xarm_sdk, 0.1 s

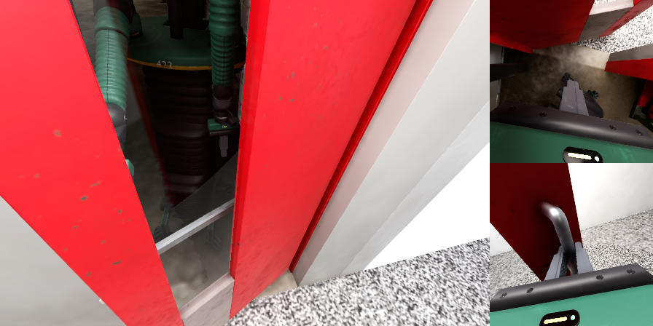R 843 57 1222, 90 22 -37, 24 -97 0, 18. L 343 240 1006, 16 6 -99, 34 -94 0, 0. Base. Camera 1085 334 1691, -71 -1 -70, -8 99 8
right.set_servo_cartesian([843.2, 56.7, 1222.1, 179.9, -68.4, 13.9])
right.set_gripper_position(138)
left.set_servo_cartesian([343.2, 240.4, 1006.3, -179.9, -9.7, 20.0])
left.set_gripper_position(0)
base.move(0.0, 0.0, 0.0)

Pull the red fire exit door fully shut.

right.set_servo_cartesian([814.9, 36.6, 1222.1, 179.8, -68.3, 12.0])
right.set_gripper_position(0)
left.set_servo_cartesian([341.1, 240.0, 1007.3, -180.0, -9.9, 20.0])
base.move(0.0, -0.1, 0.0)
